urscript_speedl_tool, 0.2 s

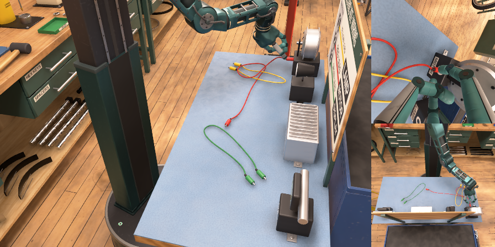R 349 706 1271, 61 78 8, 76 -56 -35, 32, tips 0 29 107, 19 11 152, -19 11 152. Base. Camera 779, -4 64 77, 100 6 0

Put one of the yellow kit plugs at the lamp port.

speedl(in_tool([0.011, -0.025, -0.105, 0.18, 0.29, -0.62]), a=5)
rq_move(201)
set_thumb([0.000, 0.000, 0.000])
set_index([0.000, 0.000, 0.000])
set_middle([0.000, 0.000, 0.000])
set_base([0.000, 0.000, 0.00])
